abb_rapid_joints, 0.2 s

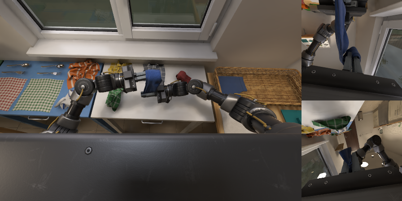R joints 36 25 -66 83 -34 31 28, 432 42 953, -12 99 -7, -99 -12 0, 4. L joints 16 19 -22 108 -53 9 24, 459 2 1090, 18 -98 7, 96 19 20, 4. Torso joints 864. Base. Head 0 64. Camera 112 0 1539, 43 0 -90, 0 -100 0
T_ROB_R: MoveAbsJ [36.0,24.8,-66.3,83.1,-34.4,30.9,27.6], vmax, fine, tool0;
T_ROB_R: g_MoveTo 4.4;
T_ROB_L: MoveAbsJ [16.0,19.4,-21.6,108.3,-52.6,9.0,23.5], vmax, fine, tool0;
T_ROB_L: g_MoveTo 4.0;
Set_torso [864.3];
Set_base [0.0,0.0,0.0];
Set_head [0.1,64.2];

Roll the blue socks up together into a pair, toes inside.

T_ROB_R: MoveAbsJ [35.7,24.6,-66.2,82.7,-34.4,31.3,27.7], vmax, fine, tool0;
T_ROB_R: g_MoveTo 4.9;
T_ROB_L: MoveAbsJ [15.9,18.9,-20.7,108.2,-53.9,8.4,31.5], vmax, fine, tool0;
T_ROB_L: g_MoveTo 4.8;
